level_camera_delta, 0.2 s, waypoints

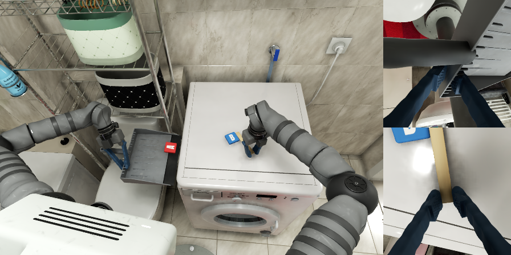R 172 884 477, 0 100 1, 92 -1 38, 16. L -364 899 443, 23 84 -49, 97 -26 2, 2. Camera 923, -7 82 57, 100 9 0

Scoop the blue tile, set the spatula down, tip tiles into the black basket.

R462500485499497500484 L500499500500500499498
